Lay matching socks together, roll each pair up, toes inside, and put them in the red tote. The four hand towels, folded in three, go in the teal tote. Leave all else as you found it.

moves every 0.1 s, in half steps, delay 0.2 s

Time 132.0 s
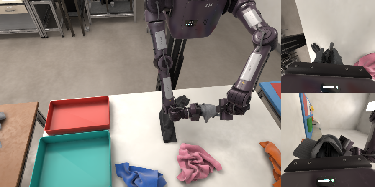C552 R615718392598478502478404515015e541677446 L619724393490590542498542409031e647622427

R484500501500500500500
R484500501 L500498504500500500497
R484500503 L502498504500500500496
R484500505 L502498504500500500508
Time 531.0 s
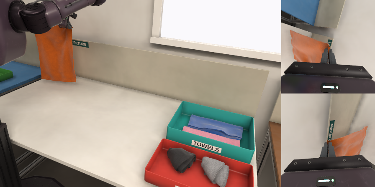C526 R388567622509562578493579439003e446511532 L331567628509562578507421561003e258497555

hold
hold
hold
hold
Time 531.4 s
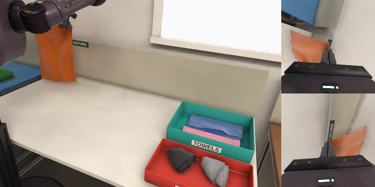C526 R388567622509562578493579439003e446511532 L331567628509562578507421561003e258497555

hold
hold
hold
hold
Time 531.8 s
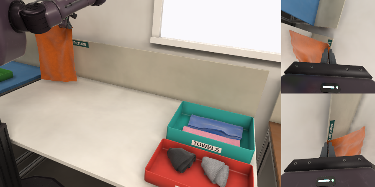C526 R388567622509562578493579439003e446511532 L331567628509562578507421561003e258497555

hold
hold
hold
hold
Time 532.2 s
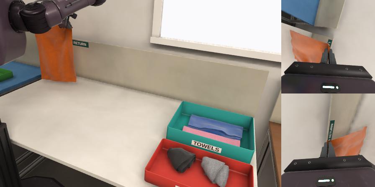C526 R388567622509562578493579439003e446511532 L331567628509562578507421561003e258497555

hold
B499497499
B497491496
B494484493
B491476489
B488468486
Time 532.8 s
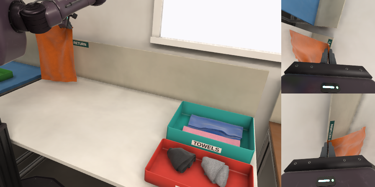C526 R389567621510562578493579438003e448511531 L332567628510562578507421562003e259497555

B486461483
B484456481
B482451478
B480447476
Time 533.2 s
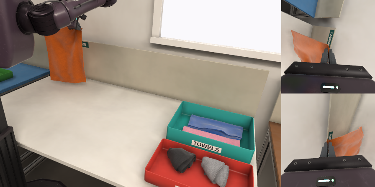C526 R409567612513562578490579439003e464511520 L352567621513562578509421561003e276496551

B478444475
B477441474
B477440473
B477439473
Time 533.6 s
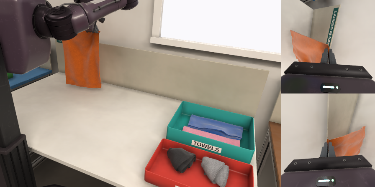C526 R440567595518562576486579440003e488511499 L384567609518562576514421560003e303497544

B477440473
B478441474
B479444475
B480447477
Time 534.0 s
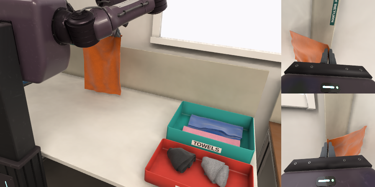C526 R476567572524562575481579441003e515511473 L421567590524562575519421559003e335497533

B481451478
B484457480
B486463483
B488469486
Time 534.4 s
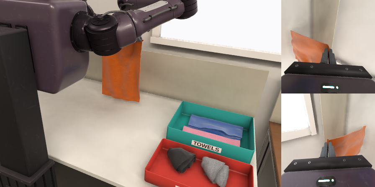C526 R506567549530562573477579443003e537511448 L452567571530562573523421557003e361497521

B491476490
B495484493
B497492496
R494500502498502501500
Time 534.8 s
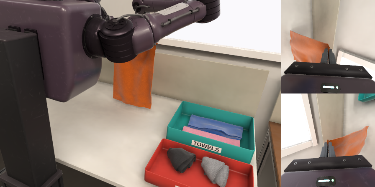C526 R523567534533562571474579444003e550511431 L471567558533562572526421556003e378497512

hold
hold
hold
hold
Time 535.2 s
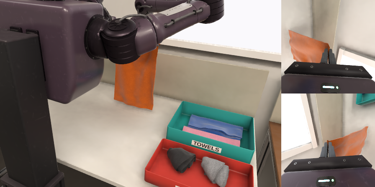C526 R524567533534562571473578444003e550511430 L472567558534562571526421556003e379497512

hold
hold
hold
hold
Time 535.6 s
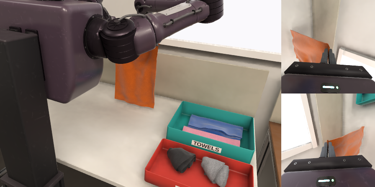C526 R524567533534562571473578444003e551511430 L472567557534562571526421556003e379497512

hold
hold
hold
hold
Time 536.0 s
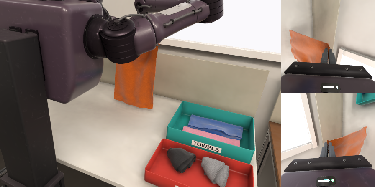C526 R524567533534562571473578444003e551511430 L472567558534562571526421556003e379497512

hold
hold
hold
hold
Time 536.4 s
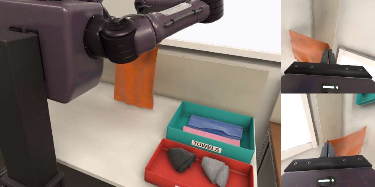C526 R524567533534562571473578444003e551511430 L472567558534562571526421556003e379497512

hold
hold
hold
hold
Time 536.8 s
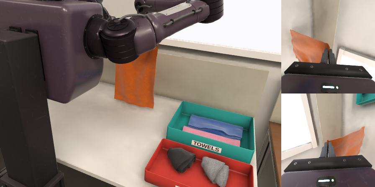C526 R524567533534562571473578444003e551511430 L472567558534562571526421556003e379497512

hold
hold
hold
hold
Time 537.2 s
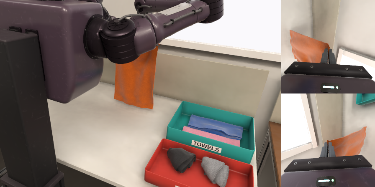C526 R524567533534562571473578444003e551511430 L472567558534562571526421556003e379497512

hold
hold
hold
hold
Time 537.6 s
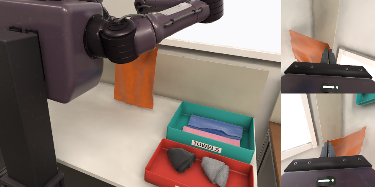C526 R524567533534562571473578444003e551511430 L472567558534562571526421556003e379497512

hold
hold
R501502504502500499500 L499500506
R504504512 L501504512503500500500
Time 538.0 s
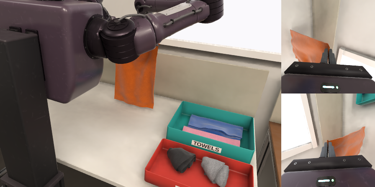C526 R524567533534562571473578444003e551511430 L472567558534562571526421556003e379497512

R506512515504500499500 L500512514504500499500
R506520513506498498500 L499520513506500498500
R503530505506498498500 L498528504
R497534495506500498500 L495534493504500499500
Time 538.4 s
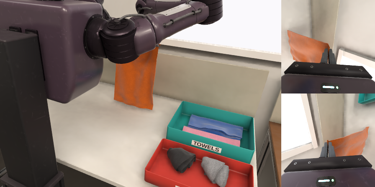C526 R525570536534560572474580445003e551513431 L473570561534560573525420554003e380499513

R493540483 L491538484
R488544472 L486544473502500499500e510514508
R479544456498500501500 L477544457498500501500
R472542444497500502500e505510494 L471544442497500502500
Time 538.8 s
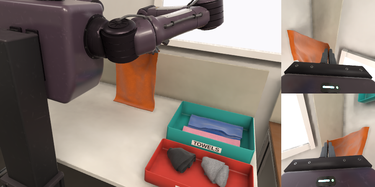C526 R525578534534558574475581447003e552516431 L472577559534558574525419553003e381501514

R468542434495500503500e503508498 L467542435495500503500
R467542433492500503500e501508502 L467542433493500505500
R468544434492500503500 L468544434492500503500
R469546436491500504500 L469546436491500504500
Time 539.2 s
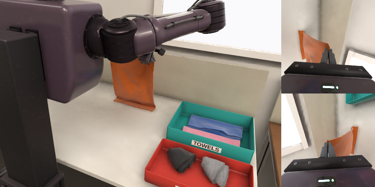C526 R519587522533561572474579445003e553519429 L466587547533561572526421555003e382503515

R469548436491500504500 L468546437492500506500e523514505
R468548437491500504500 L467548435492500506500e528514505
R469548436491502504500 L468548434491500504500e531518505
R469548436491502504500 L469548436489500505500e535524505
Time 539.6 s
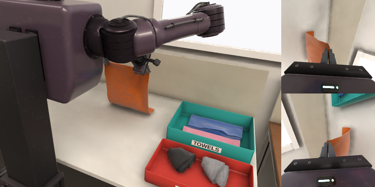C526 R512598508531566568472575440003e554522430 L459598533531566568528425560003e385506517

R467550435487500506500 L468550437487500506500e531526505
R467550435485500506500 L467552435486500508500e526526506
R469550436483500507500 L468552434484500509500e528530505
R469552436483500507500e487510524 L469552436484500509500e526532506
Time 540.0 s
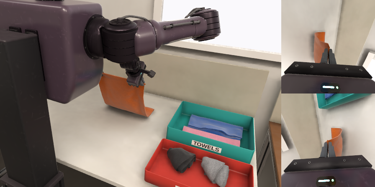C526 R505610492528574561469567433003e552527436 L452610517528574561531433567003e394512518

R468552437483500507500e482500530 L469552436483500507500e522534504
R468552437483500507500e484512526 L468552437483500507500
R468552437481500508500e491526511 L468552437483500510500
R469550439480500509500 L471550438481500511500
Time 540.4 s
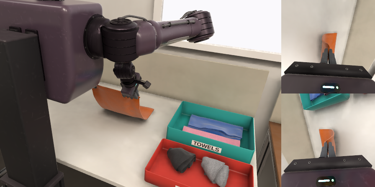C526 R499622479524582552465557425003e548530442 L446622503524582551535443575003e401520519

R472548439478500511500 L472548439478500511500
R470548440478500511500 L470548440477500509500
R470546443476500512500e507538483 L471548442476500512500
R471544445476500512500 L471546445476500512500
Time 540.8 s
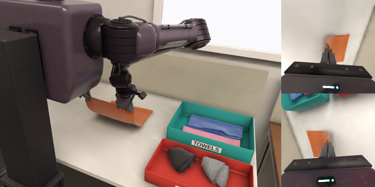C526 R494632467518590540462544418003e548535443 L441632492518590540538456581003e403526519

R478536455483500510500 L478536455481500508500
R484526467487500506500 L484524467486498505500
R491512484 L492512481
R495502493 L495504493498500501500
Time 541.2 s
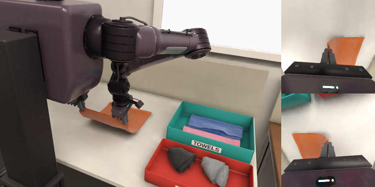C526 R489641457511596526460528413003e549543440 L436641481512596526541472587003e401534520

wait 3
L499498498
R500498500 L500498500
R500500503
R498500501
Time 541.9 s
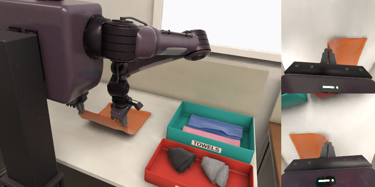C526 R488642456511596524459527413003e549544440 L435642480511596524540473588003e401536520

L497498500
R498498497498500501500
L499498498498500501500
hold
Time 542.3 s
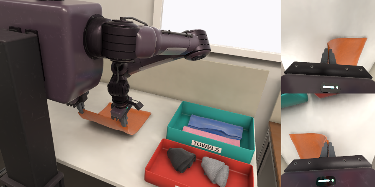C526 R488642456511596524459527413003e549544440 L435642481511596524540473588003e400536521

B496500500
L498500497 B483500500
B468500500
B460500500
